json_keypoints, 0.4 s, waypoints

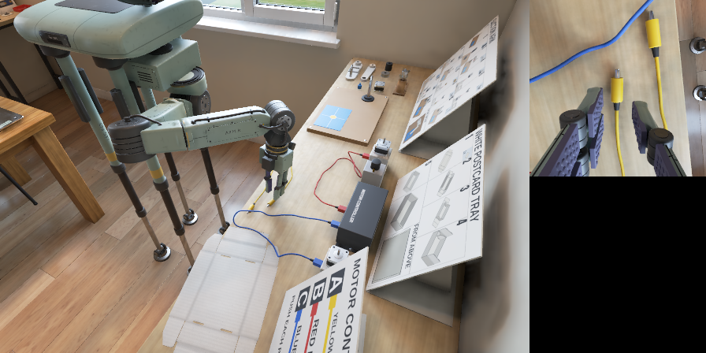R 595 -119 51, -3 -13 -99, -98 19 0, 26. Base. Camera 907 -707 750, -36 62 -69, 89 46 -5
{"arm": {"points": [598.2, -103.2, 169.4, 617.8, -123.6, 50.5, 572.1, -114.8, 50.6]}, "base": [0.0, 0.0, 0.000]}

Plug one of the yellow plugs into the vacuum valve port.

{"arm": {"points": [598.3, -107.4, 138.5, 617.6, -128.1, 19.6, 572.1, -118.7, 19.7]}}
